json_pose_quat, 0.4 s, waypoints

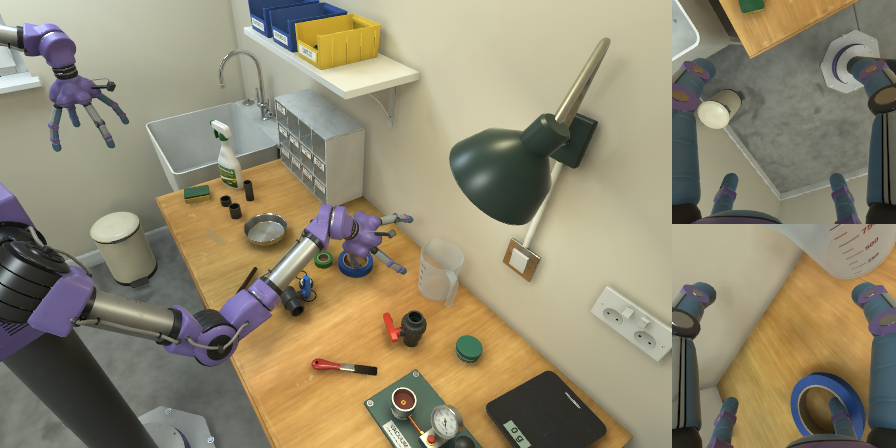R 819 -469 99, 70 -18 -70, -60 39 -70, 195, tips 0 -110 179, 110 0 179, 0 109 179, -110 0 179. L 444 405 349, 0 0 -100, 0 -100 0, 195, tips 0 110 179, 110 0 179, 0 -110 179, -110 0 179. Camera 17 -936 968, 59 48 -65, 63 -78 -1
{"right": {"position": [0.819, -0.469, 0.099], "rotation": [0.273, -0.476, 0.788, -0.278], "gripper": 0.195, "thumb": [0.000, -0.110, 0.179], "index": [0.110, 0.000, 0.179], "middle": [0.000, 0.109, 0.179], "ring": [-0.110, 0.000, 0.179]}, "left": {"position": [0.444, 0.405, 0.349], "rotation": [0.001, 1.000, 0.000, 0.001], "gripper": 0.195, "thumb": [0.000, 0.110, 0.179], "index": [0.110, 0.000, 0.179], "middle": [0.000, -0.110, 0.179], "ring": [-0.110, 0.000, 0.179]}}

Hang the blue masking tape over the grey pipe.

{"right": {"position": [0.806, -0.479, 0.126], "rotation": [0.250, -0.499, 0.791, -0.251], "gripper": 0.180, "thumb": [0.000, -0.098, 0.179], "index": [0.098, 0.000, 0.179], "middle": [0.000, 0.097, 0.179], "ring": [-0.098, 0.000, 0.179]}, "left": {"rotation": [0.000, 1.000, 0.000, 0.000]}}
